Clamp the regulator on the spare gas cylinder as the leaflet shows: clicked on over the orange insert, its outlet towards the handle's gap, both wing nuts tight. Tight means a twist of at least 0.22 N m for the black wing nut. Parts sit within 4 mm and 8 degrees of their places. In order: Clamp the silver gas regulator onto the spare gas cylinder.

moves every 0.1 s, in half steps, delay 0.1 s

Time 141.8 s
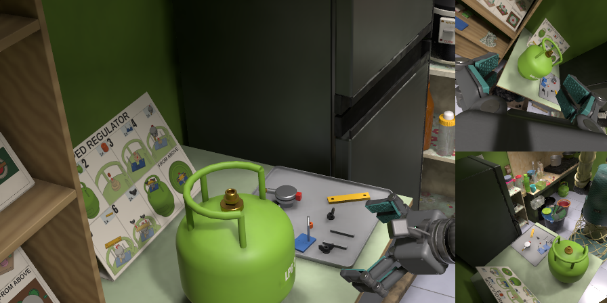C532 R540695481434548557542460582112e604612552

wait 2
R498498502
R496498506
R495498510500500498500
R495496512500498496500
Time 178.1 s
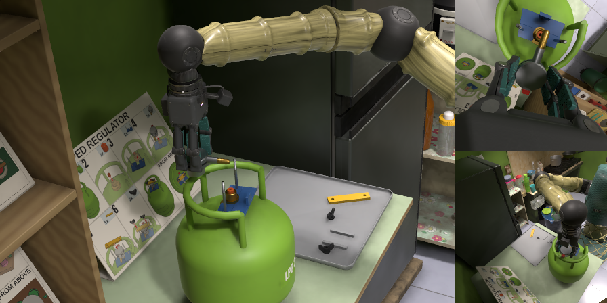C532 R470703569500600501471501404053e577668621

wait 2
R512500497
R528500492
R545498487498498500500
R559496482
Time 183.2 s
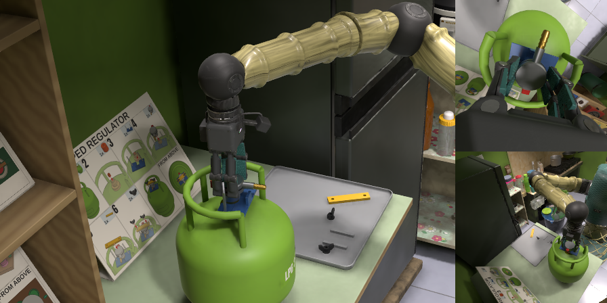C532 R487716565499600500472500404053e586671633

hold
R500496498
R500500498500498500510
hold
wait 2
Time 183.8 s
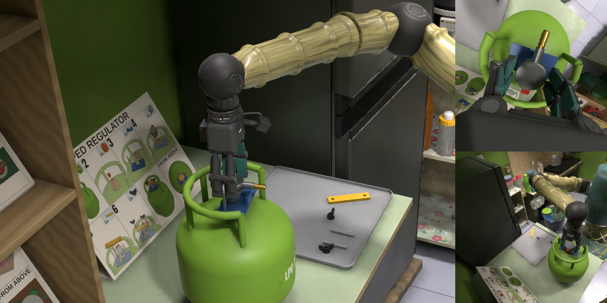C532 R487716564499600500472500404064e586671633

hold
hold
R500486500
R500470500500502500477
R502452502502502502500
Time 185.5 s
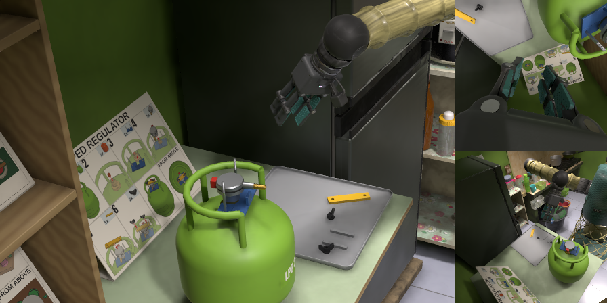C532 R524701609448580530416459465041e653672664

R570542579456544529500
R565554574448542524500
R559566564441538518500
R552578556437536512500
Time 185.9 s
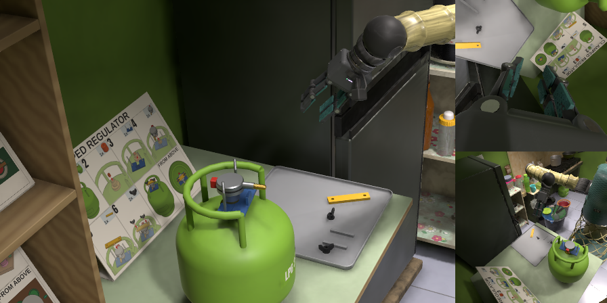C532 R537709625441577522422438506041e674688671

R548588551434534509500
R541596545432532507500
R537602540432534507500
R535604536436538504500
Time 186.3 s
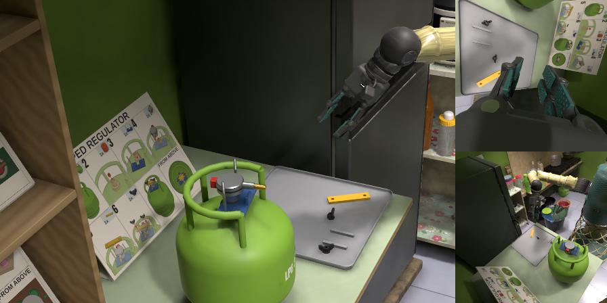C532 R548729637437578499435448556041e697709672

R532606534442540504500
R533608536448546506500
R533606536454550505500
R528604532464546505500
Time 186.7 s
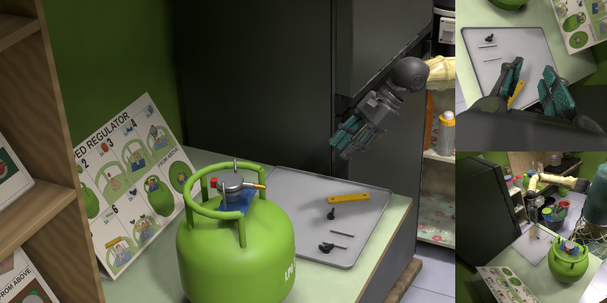C532 R556753645431571486461480590040e715724668

R522600527476540502500
R515588517486528501500
R509570507494514500500
R504548502
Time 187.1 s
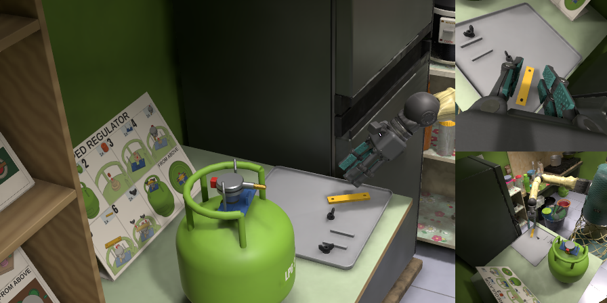C532 R561775652426567493489499599041e724730664

R500528498500502500500
R500512498
hold
hold
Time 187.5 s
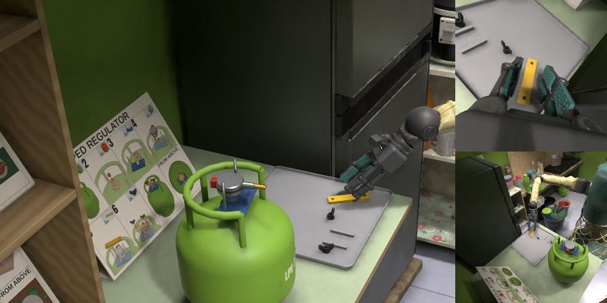C532 R561783652426567494492500600041e724731664

hold
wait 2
R498498498
hold
hold
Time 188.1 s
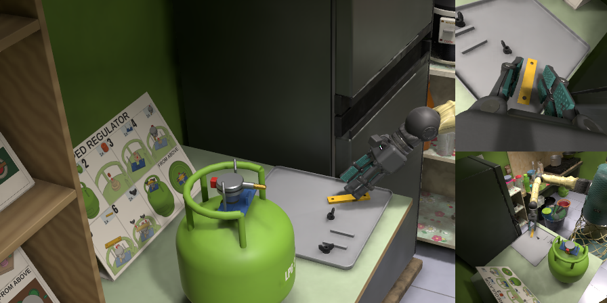C532 R561782652426567494492500600041e724731664

hold
R498500498
R494504498
R494508500
R494510500
R498510498
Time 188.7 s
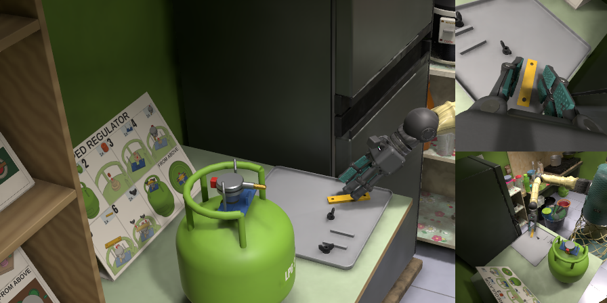C532 R560784652426567494492500600041e722730665

R500510498
R500510500
R500510500
R500512498
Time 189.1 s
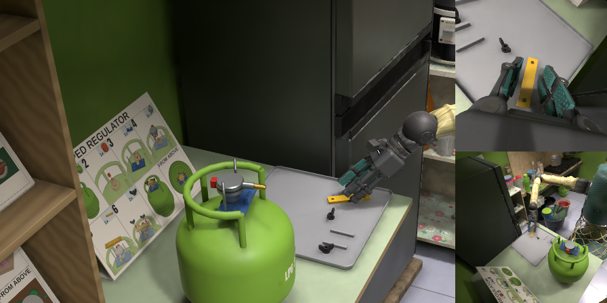C532 R560786652426567494492500600041e722730665

R500512498
R500500498
hold
R500500500
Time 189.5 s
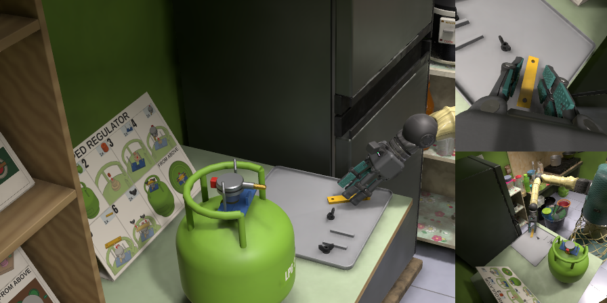C532 R560787652426567494492500600041e722730665

hold
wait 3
R500498500
R500496500500498498460
hold
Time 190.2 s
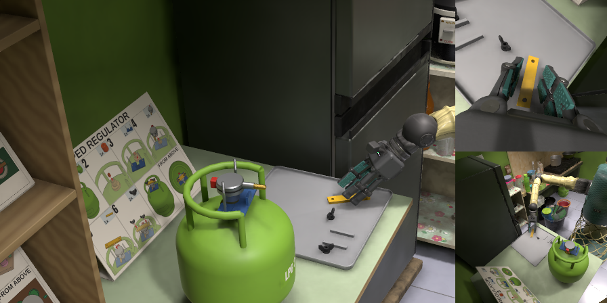C532 R560787652426567493491500600036e722730665

R500498498500500500500
hold
hold
hold
R498484498
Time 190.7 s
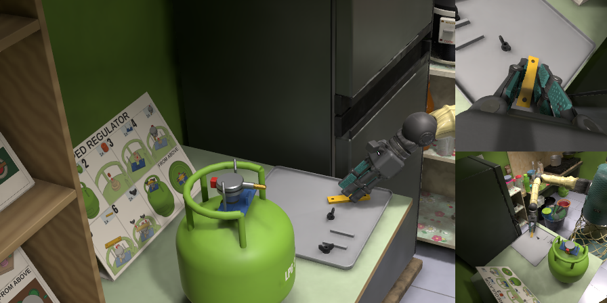C532 R560787652426567493491500600023e722730665

R498466496
R489440489500494500500
R479418479500486500500
R468404470502480500500
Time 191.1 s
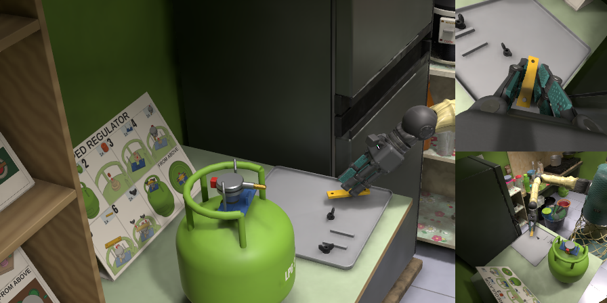C532 R559780651426567492490500599023e721729665

R459396465500478502500
R457392461500476500500
R459392461500476500500
R459394461500476500500
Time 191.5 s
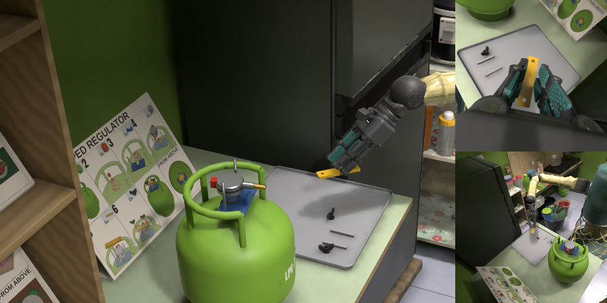C532 R550754643429568479471500596023e709720670

R459392463500476502500
R457392463500476502500
R459394463500476500500
R459394463500476500500e430452509
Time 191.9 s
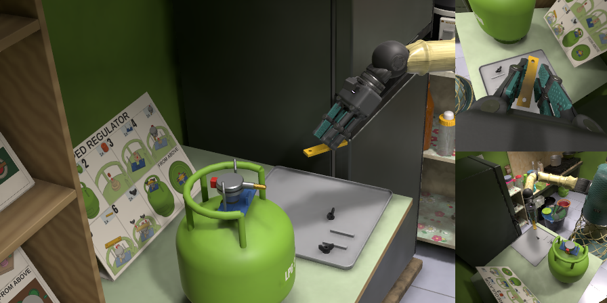C532 R542734635433567468457500590023e699712672

R459394461500476500500e428450505
R457396461500476500500
R455398459500476502500
R448402451498474502500
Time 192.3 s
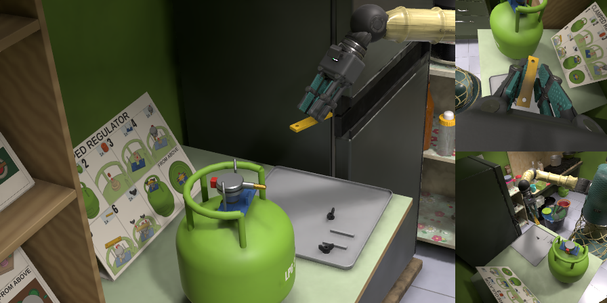C532 R533710627441568456440500580023e683699673

R444410448498472500500
R436424440500472500500
R425438433500472502500
R419460426500470502500
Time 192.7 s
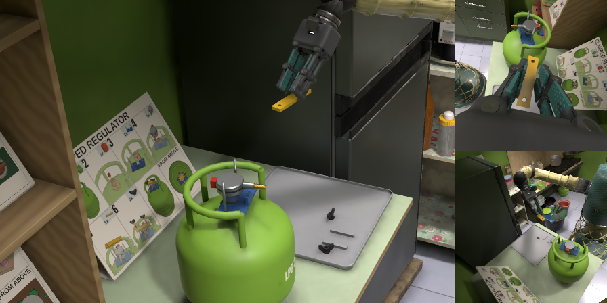C532 R521691616452567444425500566023e662687671

R414484422500470500500
R414510422500474500500
R416526424498476502500
R421532427498478502500
